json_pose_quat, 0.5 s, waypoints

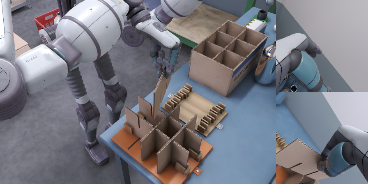R 507 2 1017, 26 -27 -93, 94 31 17, 0, tips 21 48 152, 25 67 155, 9 55 79. L 627 442 1160, 89 -21 -40, -26 -96 -9, 119, tips 21 13 152, 30 -130 154, 6 -130 154. Camera 930 -455 1603, -52 43 -74, 67 74 -5
{"right": {"position": [0.507, 0.002, 1.017], "rotation": [0.189, 0.587, 0.787, -0.032], "gripper": 0.000, "thumb": [0.021, 0.048, 0.152], "index": [0.025, 0.067, 0.155], "middle": [0.009, 0.055, 0.079]}, "left": {"position": [0.627, 0.442, 1.160], "rotation": [0.036, 0.825, -0.136, 0.548], "gripper": 0.119, "thumb": [0.021, 0.013, 0.152], "index": [0.030, -0.130, 0.154], "middle": [0.006, -0.130, 0.154]}}

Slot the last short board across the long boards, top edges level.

{"right": {"position": [0.496, -0.069, 1.015], "rotation": [0.187, 0.734, 0.650, -0.061], "thumb": [0.023, 0.059, 0.149], "index": [0.027, 0.055, 0.150], "middle": [0.009, 0.056, 0.079]}, "left": {"rotation": [0.035, 0.825, -0.136, 0.548]}}
